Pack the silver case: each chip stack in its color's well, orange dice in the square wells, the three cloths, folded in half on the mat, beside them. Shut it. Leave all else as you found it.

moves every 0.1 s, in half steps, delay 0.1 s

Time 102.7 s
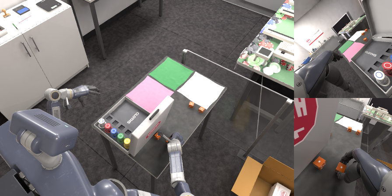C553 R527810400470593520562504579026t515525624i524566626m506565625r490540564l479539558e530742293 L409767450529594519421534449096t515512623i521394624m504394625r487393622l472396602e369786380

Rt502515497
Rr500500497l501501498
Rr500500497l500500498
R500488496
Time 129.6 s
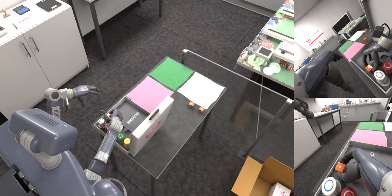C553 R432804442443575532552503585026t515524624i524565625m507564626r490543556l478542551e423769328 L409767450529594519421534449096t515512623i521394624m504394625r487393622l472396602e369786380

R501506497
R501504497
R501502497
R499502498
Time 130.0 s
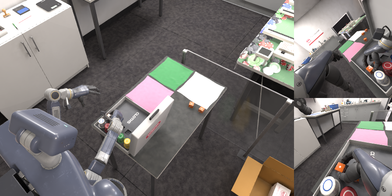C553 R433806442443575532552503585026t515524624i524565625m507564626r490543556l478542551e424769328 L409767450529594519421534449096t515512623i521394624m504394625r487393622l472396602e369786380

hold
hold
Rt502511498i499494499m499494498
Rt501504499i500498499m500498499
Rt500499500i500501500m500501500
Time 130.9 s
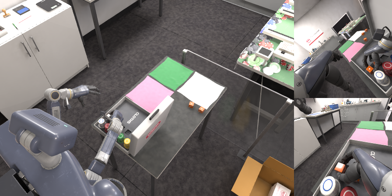C553 R432806442443575532552503585031t515521625i524568626m507566625r490543556l478542551e424769328 L409767450529594519421534449096t515512623i521394624m504394625r487393622l472396602e369786380

Rt499500500i500502500
Rt500501500m500503501
hold
hold
R501484497
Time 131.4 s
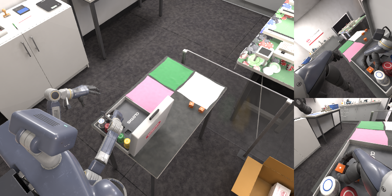C553 R432806442443575532552503585036t515520625i524571626m507570626r490543556l478542551e424769328 L409767450529594519421534449096t515512623i521394624m504394625r487393622l472396602e369786380

R503466496499502498500i500501500m500505500r500499502l500499501
R504448494497504495500t500501500m500502500r500500504l501498505
R502436490494506492500t500500499i500502500m500502499r500499504l500499503
R502438486489512488500t500500499l501498505
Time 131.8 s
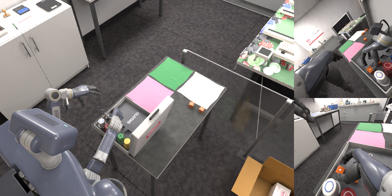C553 R433799441445577533554503584038t515520625i524572626m507574626r490542558l478541553e421767329 L409767450529594519421534449096t515512623i521394624m504394625r487393622l472396602e369786380

R503450480486518482500t500499500i500502500m500501500r500497504l500499504e471476501
R504458478485518479500r500498504e475478499
R505462475483518480500t500498501i500502500m500502500r500499504l500500502e476476501
R503464476483520480500i500502500r500500502
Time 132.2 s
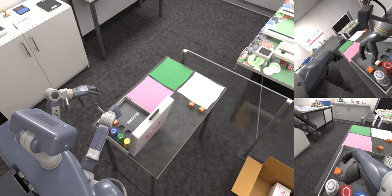C553 R434788438459586530563503577040t515519624i524574626m507575626r490540563l478539558e415762329 L409767450529594519421534449096t515512623i521394624m504394625r487393622l472396602e369786380

R504466478483518480500t500498500i500502500m500502500r500500502l501500501
R503470480485516480500
R502474483487514484500i500501500
R503480487490510489500t500499500
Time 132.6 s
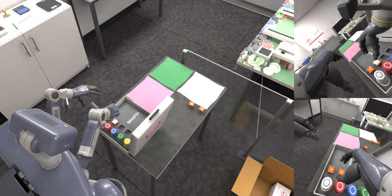C553 R436781433476594524574502567044t515517625i524576626m507577626r490540566l479539559e411757329 L409767450529594519421534449096t515512623i521394624m504394625r487393622l472396602e369786380

R502486490494506492500
R501494493497504495500
hold
R499498498
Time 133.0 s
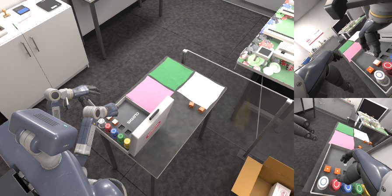C553 R437778431484597520578500563045t515517625i524577626m507577626r490540566l479539559e409754330 L409767450529594519421534449096t515512623i521394624m504394625r487393622l472396602e369786380

hold
R501498497
B499503496
B497508489
B494515482
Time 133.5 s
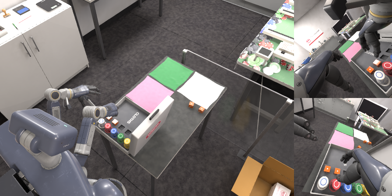C553 R437778431484597520578500562045t515517625i524577626m507577626r490540566l479539559e409754331 L409767450529594519421534449096t515512623i521394624m504394625r487393622l472396602e368786380

B492521475
B490526468
B488531461
B487537454
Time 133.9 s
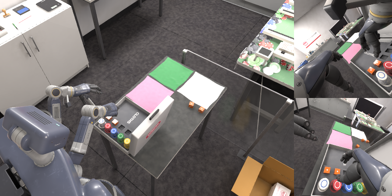C553 R437778432486597522583500556045t515517625i524577626m507577626r490540566l479539559e402754334 L411767453530594516418534455096t515512623i521394624m504394625r487393622l472396602e365786386

B485542448
B484546443
B483550438
B482554433
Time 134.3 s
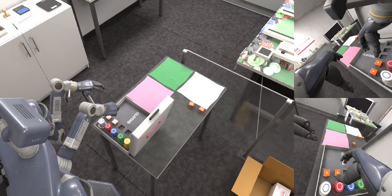C553 R438778434489597524591500542045t515517625i524577626m507577626r490540566l479539559e387754343 L415767458532594511411534469096t515512623i521394624m504394625r487393622l472396602e359786400

B481556429
B480559427
B480561425
B479563422
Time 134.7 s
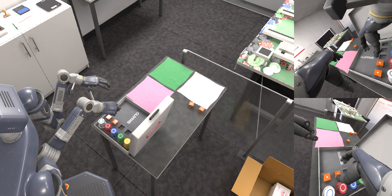C553 R439778436494597525598500522045t515517625i524577626m507577626r490540566l479539559e370754358 L422767465534594504407534489096t515512623i521394624m504394625r487393622l472396602e355786420

B479564421
B479564421
B480563422
B480562423
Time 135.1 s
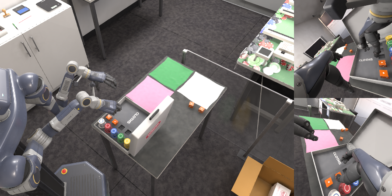C553 R441778439501597526600500497045t515517625i524577626m507577626r490540566l479539559e355754379 L432767471534594496407534512096t515512623i521394624m504394625r487393622l472396602e356786443

B480561425
B480559427
B481556430
B482553434
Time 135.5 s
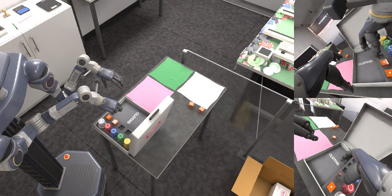C553 R443778440507597525597500474045t515517625i524577626m507577626r490540566l479539559e346754403 L442767474532594488412534533096t515512623i521394624m504394625r487393622l472396602e362786465

B483549439
B484545444
B486541449
B487536455
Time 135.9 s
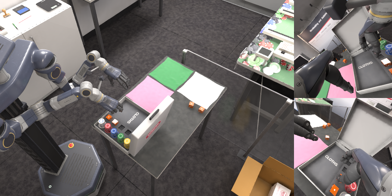C553 R446778441512597523590500456045t515517625i524577626m507577626r490540566l479539559e343754423 L451767474529594482420534549096t515512623i521394624m504394625r487393622l472396602e371786481

B488530462
B490525469
B493519476
B495513483
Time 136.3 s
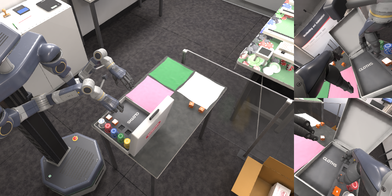C553 R447778441514597522584500445045t515517625i524577626m507577626r490540566l479539559e343754436 L456767474527594478427534559096t515512623i521394624m504394625r487393622l472396602e377786490

B497508490
hold
hold
hold
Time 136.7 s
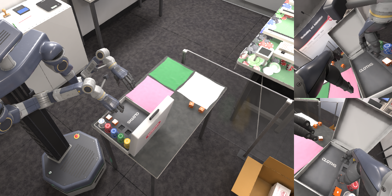C553 R448778441515597521582500442045t515517625i524577626m507577626r490540566l479539559e344754440 L458767473526594477429534561096t515512623i521394624m504394625r487393622l472396602e380786492

hold
hold
R481500485497496499500
R462500466496492500500
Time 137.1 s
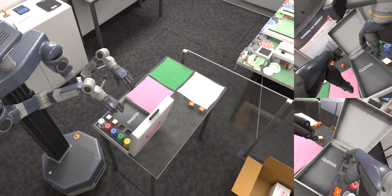C553 R448778441515597521582500442045t515517625i524577626m507577626r490540566l479539559e344754440 L458767473526594477429534561096t515512623i521394624m504394625r487393622l472396602e380786492

R442502444494488501500
R426504430491486500500e450546476
R421504426491484500500e450550467
R421502426491484500500e452548464
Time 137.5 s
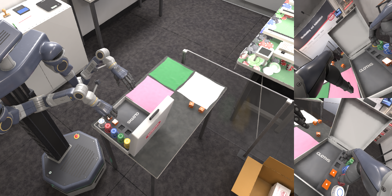C553 R436779430514598517586497450045t515516625i524577626m507577626r490540566l479539559e334762436 L458767473526594477429534561096t515512623i521394624m504394625r487393622l472396602e380786492

R422504428489484501500e454546458
R422504428489484501500e456546450
R424504422489484501500
R427504419491486500500
